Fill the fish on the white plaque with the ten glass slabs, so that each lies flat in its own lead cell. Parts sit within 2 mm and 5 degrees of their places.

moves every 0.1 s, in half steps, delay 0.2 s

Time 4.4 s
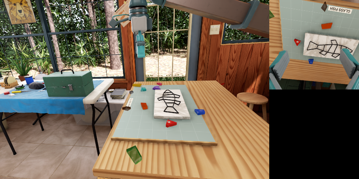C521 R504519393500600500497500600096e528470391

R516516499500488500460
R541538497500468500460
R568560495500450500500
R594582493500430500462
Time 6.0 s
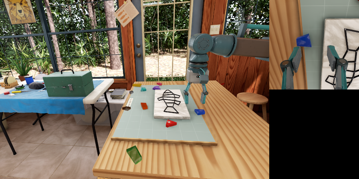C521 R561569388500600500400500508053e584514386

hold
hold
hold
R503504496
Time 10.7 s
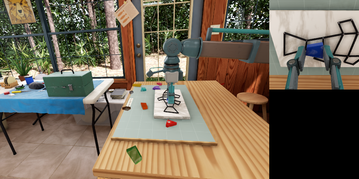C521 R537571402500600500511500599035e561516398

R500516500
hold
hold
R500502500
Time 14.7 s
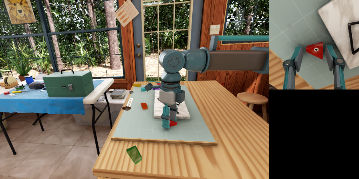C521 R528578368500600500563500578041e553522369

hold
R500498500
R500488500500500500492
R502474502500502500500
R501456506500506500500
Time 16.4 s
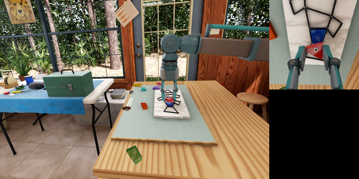C521 R534566400500600500599500485033e559513397

R521500617502608500500
R521500617502608500500
R522502615502608500500
R521508607500600500500
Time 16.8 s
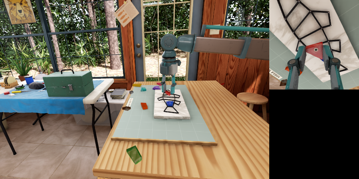C521 R538566420500600499570499429033e562513414

R517514592500586500500
R512516565500562500500
R508514540502538498500
hold
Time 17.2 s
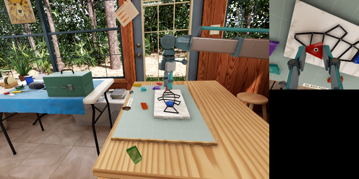C521 R542567438500600499519499402033e565513430

R503504509500508500500
R500502502500502500500
hold
hold
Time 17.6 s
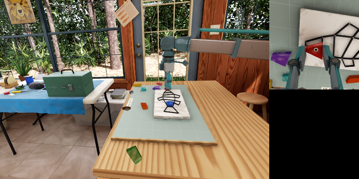C521 R543569443500600500502500400033e566515434

hold
hold
R500504500
R500510500
R500518500
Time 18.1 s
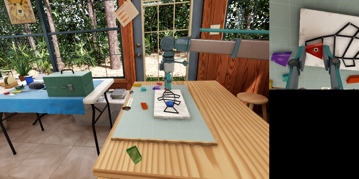C521 R543569443500600500502500400033e565515434

R500520500
R500520500
R500516500
hold
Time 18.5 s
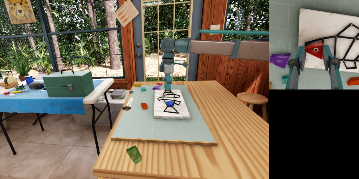C521 R543572443500600500502500400033e565517434

hold
hold
hold
R500500500500500500510
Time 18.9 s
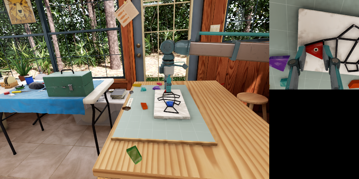C521 R543574443500600500502500400033e565519434

R500500500500500500506
hold
hold
R500496500
R500488500
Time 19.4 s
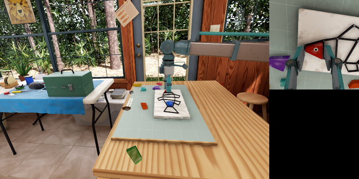C521 R543574443500600500502500400040e565519434

R500476502500498500500
R499468504500494500500
R494468511500478500523
R486476522500456500500
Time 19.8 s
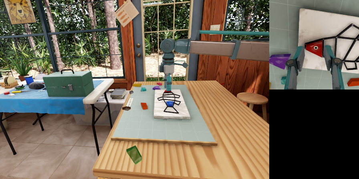C521 R543571444500600500503500400040e565517434

R478486535500430500500
R472494546500406500500
R467498553500392500500
R466498557500386500500
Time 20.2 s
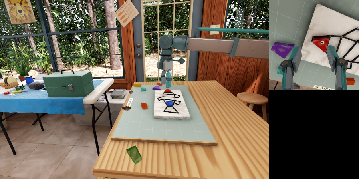C521 R540568448500600500530500405059e564514437

R466500559500384500500
R466502557500382500500
R467506555500388500500
R470514550500398500500
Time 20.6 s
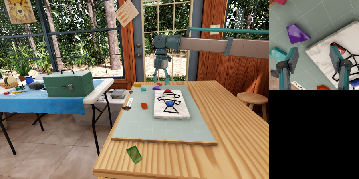C521 R535567457500600500582500443063e558513446

R477518541500418500500
R484520526500444500500
R492516513500468500500
hold
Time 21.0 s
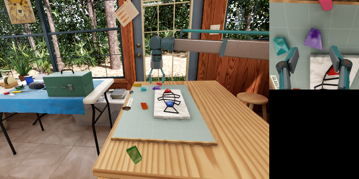C521 R530569465500600500600500496063e552515454

R500504502
hold
hold
R500508500
R500516500
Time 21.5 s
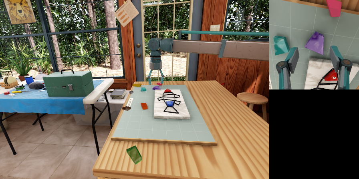C521 R529571466500600500600500505063e551516455

R500526500
R500530500
R500528500
R500524500
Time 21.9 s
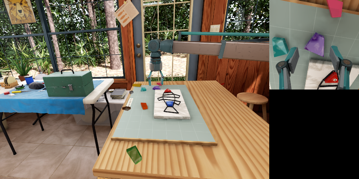C521 R529573466500600500600500505063e551518455

R500518500
R500510500500500500477
hold
hold
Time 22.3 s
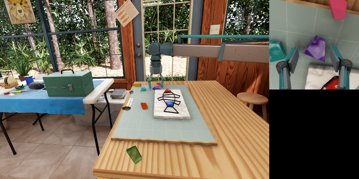C521 R529578466500600500600500505063e551522455

hold
hold
hold
R500498500500500500492
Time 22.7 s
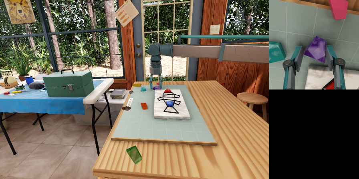C521 R529578466500600500600500505046e551523455

R500488500
R500474498
R499456494
R501446482
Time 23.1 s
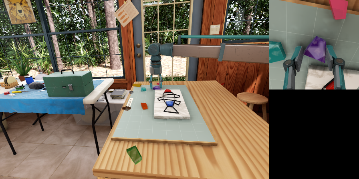C521 R529578466500600500600500505045e551522455

R502448454500498500500
R505458420
R507476384500494500500
R509488362500494500500
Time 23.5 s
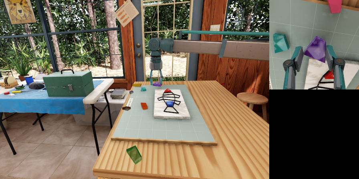C521 R529570464500600500600500505045e552515453

R509496347500492500500
R510498341500494500500
R508500339498494500500
R508500339498494500500
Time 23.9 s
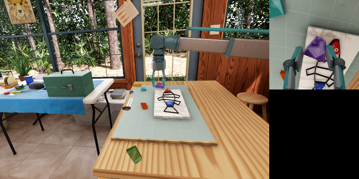C521 R530567442500600500600500509045e553513433

R510500340498492500500
R510502341500492500500
R510506354500494500500
R507512373500494500500
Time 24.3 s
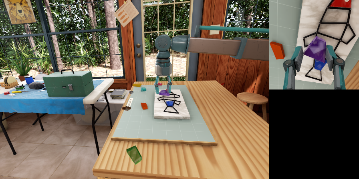C521 R532567415500600500599500513045e556513410

R505516410
R503516446
R502510474
hold
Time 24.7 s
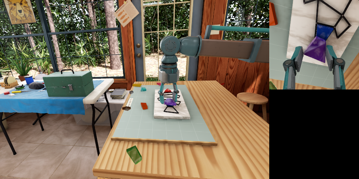C521 R533568393500600501599500516045e557514390

hold
hold
hold
R500506500
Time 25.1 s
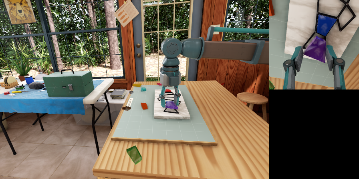C521 R533570390500600500599500516045e557515387

R500512500
R500518500500498502500
R500520500
R500518500
R500516500
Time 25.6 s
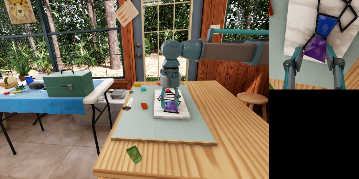C521 R533572390500600500599500517045e558517387

hold
hold
hold
R500500500500500500510
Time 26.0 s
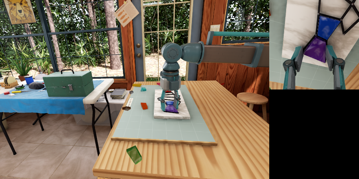C521 R533574390499600500598501517045e558519387

R500500500500500500506
hold
hold
hold
R500492500
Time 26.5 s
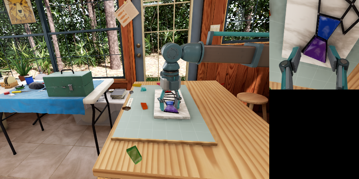C521 R533574390499600500598501517053e558519387

R500482502
R495472503500496500500
R491466507500490500515
R473472516500470500500
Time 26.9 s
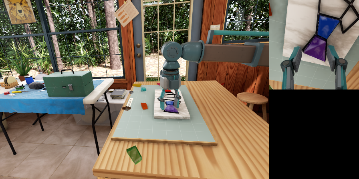C521 R533572390499600500598501517052e558518387

R455480529500448500500
R434490542500426498500
R421496552500410498500
R414500557500400500500
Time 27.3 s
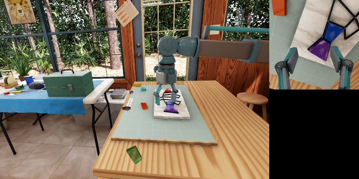C521 R528568393499600500593501536067e554514390

R413504559500396500500
R420510554500404500500
R430516545500416500500
R450518532500440500500
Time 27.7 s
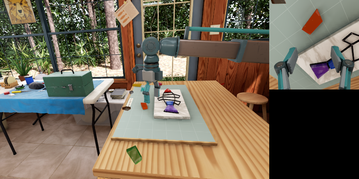C521 R514568402500600500559500581067e540514398

R468518521500462500500
hold
R493506503500492502500
hold
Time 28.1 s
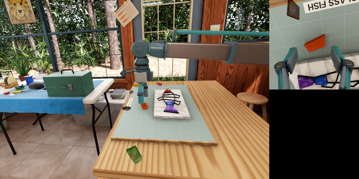C521 R506571408501600500529500596067e530516404

hold
hold
R500508500
R500514500
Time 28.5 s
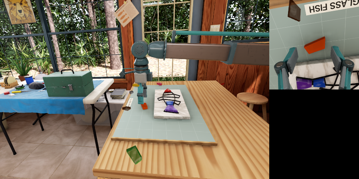C521 R505571408500600500527500596067e530516404

R500526500
R500530500
R500530500
R500526500
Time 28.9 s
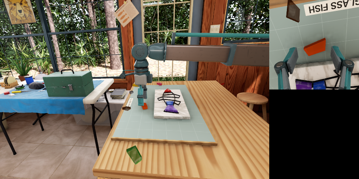C521 R505574408500600500527500596067e530518404

R500518500
R500510500500500498477
hold
hold
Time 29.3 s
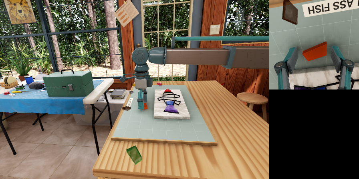C521 R505578408500600500527500596067e530522404

hold
hold
hold
hold
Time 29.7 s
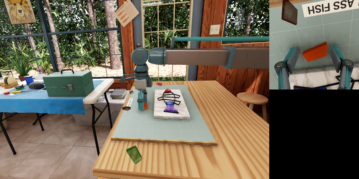C521 R505578408500600500527500596063e529523404

hold
R500498500
R500488500500500502492
R502474500
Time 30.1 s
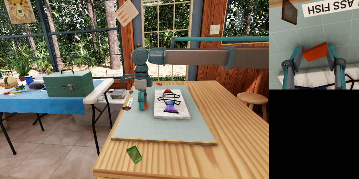C521 R505578408501600500527500596049e529523404

R506456503500496500500
R511446506500488500500
R525448518500468500500
R545458532500446500500
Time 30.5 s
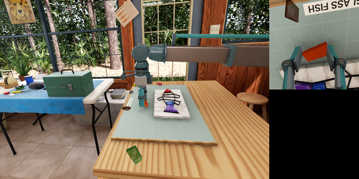C521 R506574408500600500526500597049e530520404

R567474547500422500500
R580488558500406500500
R589496563500396500500
R591498564502392500500
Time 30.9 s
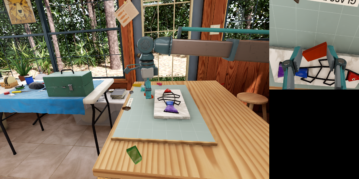C521 R514567414500600500493500600049e536513408

R593500566502390500500
R591502564500390500500
R583508560500398498500
R573514550500412498500
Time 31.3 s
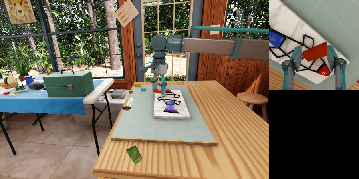C521 R529567425500600500436500577049e551513417

R553516537500436500500
R533514524500460500500
R514510510
hold
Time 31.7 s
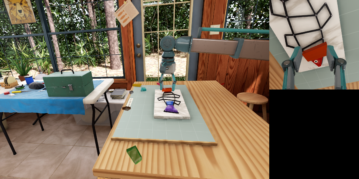C521 R541569433500600500408500539049e563514425

R502502500
hold
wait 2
R498504500
R498512500
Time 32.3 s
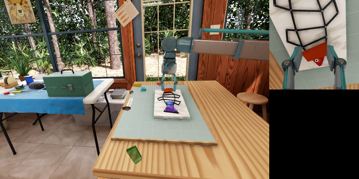C521 R542570433500600500406500534049e565516426

R498518500
R500520500502498500500
R500518500
R500516500
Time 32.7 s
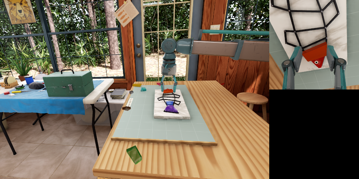C521 R542572433500600500406500534049e565517426

R500510500500500500500
hold
hold
hold
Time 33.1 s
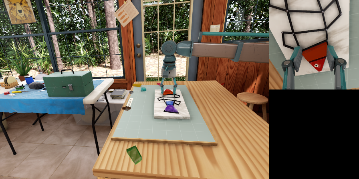C521 R542574433500600500406500533049e565519425

R500500500500500500510
R500500500500500500506
hold
hold
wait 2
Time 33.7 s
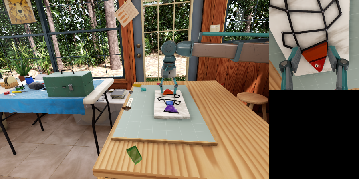C521 R542574434500600500406500533055e565519425

R500496500
R500488500
R497476504
R494468509
R479468527500500500517
R457476552500498500500
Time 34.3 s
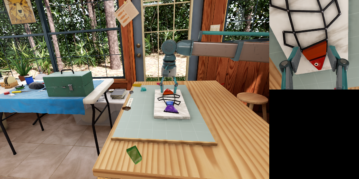C521 R542572434500600500406500533055e565518425

R432486582500496500500
R411494609
R398498625500496500500
R393500634500494500500
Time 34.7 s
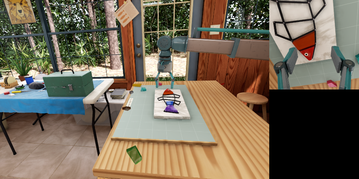C521 R536568441500600500405500532072e559514432

R391500636500494500500
R391502636500494500500
R396506629
R406514616500496502500
